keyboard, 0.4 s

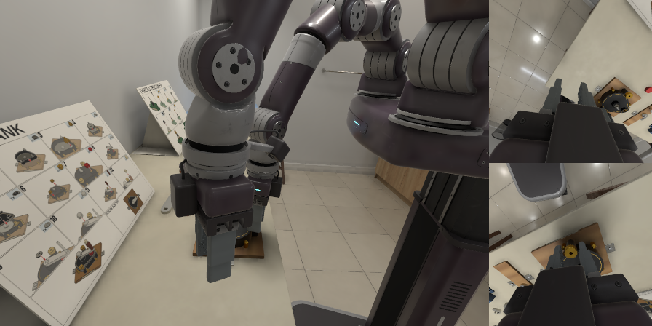R 51 338 469, 0 100 0, -23 0 -97, 32. L -24 230 238, -1 100 -1, -43 0 90, 34. Base. Camera 387, 3 38 92, 100 -7 0

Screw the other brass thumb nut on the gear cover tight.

R> e38 x32
